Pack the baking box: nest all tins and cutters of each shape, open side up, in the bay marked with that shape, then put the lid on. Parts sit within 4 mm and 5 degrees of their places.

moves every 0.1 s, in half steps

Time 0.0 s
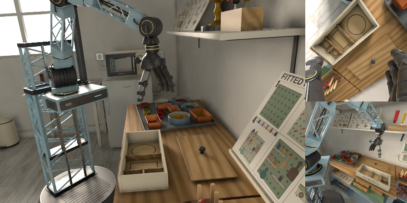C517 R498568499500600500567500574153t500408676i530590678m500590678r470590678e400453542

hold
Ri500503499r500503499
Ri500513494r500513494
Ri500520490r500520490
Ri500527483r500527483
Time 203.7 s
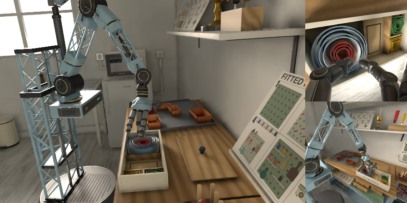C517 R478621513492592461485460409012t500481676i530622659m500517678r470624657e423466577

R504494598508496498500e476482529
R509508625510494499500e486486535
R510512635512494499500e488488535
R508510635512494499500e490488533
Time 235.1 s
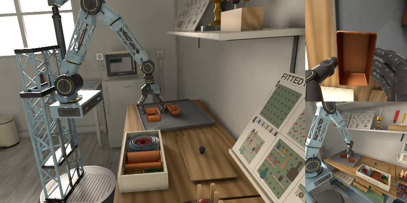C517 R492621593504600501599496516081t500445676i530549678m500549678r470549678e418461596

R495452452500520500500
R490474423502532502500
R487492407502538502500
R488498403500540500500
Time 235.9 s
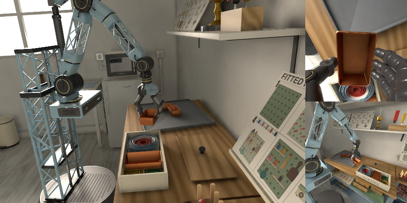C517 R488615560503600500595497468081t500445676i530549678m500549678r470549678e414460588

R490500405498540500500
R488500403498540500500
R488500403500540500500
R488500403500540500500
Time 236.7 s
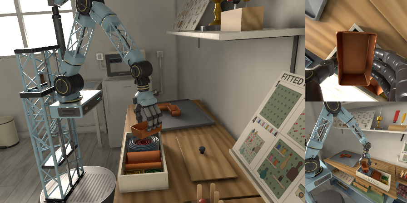C517 R484615520502600498562497422081t500445676i530549678m500549678r470549678e421465576

R488500405500540500500
R488500403498540500500
R490500405498540500500
R488500403498540500500
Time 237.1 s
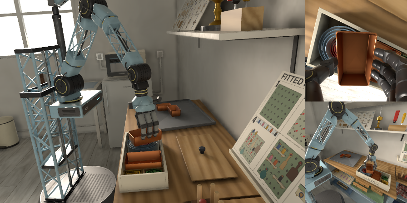C517 R482616501501600498537498407081t500445676i530549678m500549678r470549678e425470569

R488500403500538500500
R488502405500538500500
R491502417500534500500
R492500433498528500500
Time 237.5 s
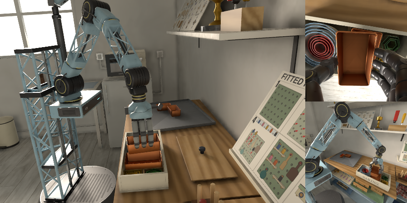C517 R480616482501600498511498401081t500445676i530549678m500549678r470549678e430476560

R496498464498516500500
R497498486
hold
hold
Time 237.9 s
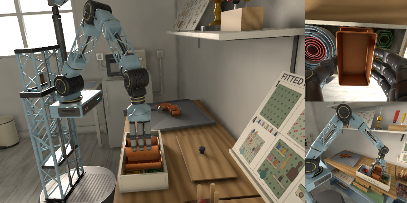C517 R480616477500600498504498400081t500445676i530549678m500549678r470549678e432478559

R500524504498498500500
R498550504
R500566504
R500560500
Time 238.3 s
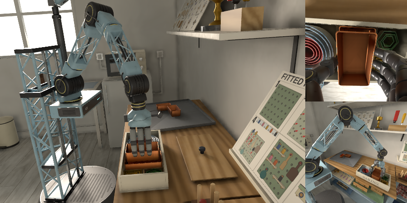C517 R479624477500600497505497400081t500445676i530549678m500549678r470549678e434481556

R500548502
R500532502
R500516502
hold
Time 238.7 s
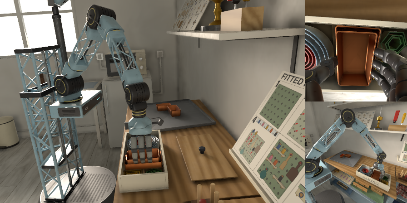C517 R479632477500600497504497400081t500445676i530549678m500549678r470549677e437484554

hold
Rt500510499i500495500m500495500r500495500
R500500500t500503500i500498500m500498500r500498500
Rt500499500i500501500m500501500r500501500
R500498500
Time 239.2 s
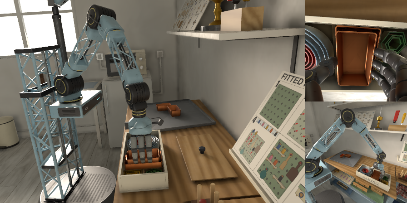C517 R479632477500600496505496400083t500443676i530549678m500549678r470549678e437484554

R500490500i500501500m500501500r500501500
R500480500t500499500i500501500m500502500r500501500
R498466500t500497500i500503500m500503500r500503500
R500462502t500495500i500507500m500507500r500507500
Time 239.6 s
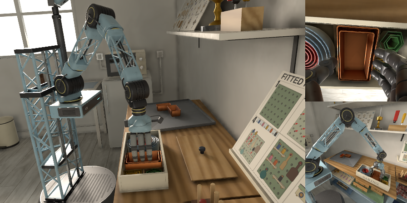C517 R479628477501600497505497400086t500442676i530551678m500551678r470551678e435482555

R500474500t500497500
R500488500t500499500
hold
R500500500
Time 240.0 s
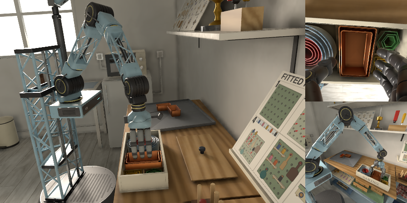C517 R479624477501600497505497400094t500440676i530557678m500557678r470557678e434481556

R500498504500498500500t500503500i500498500m500498500r500497500
R505488518500494500500t500501500i500499500m500499500r500499500
R514478541500488500500t500505500i500498500m500498500r500498500
R526482576500478500500t500501500m500498500r500498500
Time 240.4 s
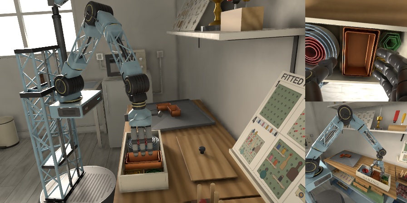C517 R480622481501600497509497400091t500442676i530556678m500556678r470556678e433479559

R536494604500468500500t500504500i500497500m500496500r500497500
R539504622500464502500t500504500i500497500r500496500
R541504625500464502500t500501500i500498500m500499500r500498500
R541506625500464502500t500502500i500498500m500498500r500498500
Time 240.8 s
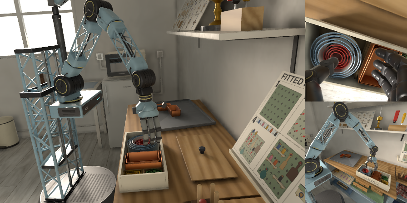C517 R488622504501600497532497405085t500445676i530553678m500553678r470552678e431473570

R541504623500462500500t500501500i500499500m500500501r500500501
R541504627500462500500
R541504625500464500500
R541506625502464500500
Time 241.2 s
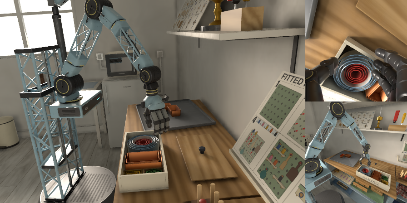C517 R495623530502600496556496417084t500446676i530553678m500553679r470552678e430470581

R541504623502464500500
R541502623500462500500
R541504625500462500500
R541506625500464502500
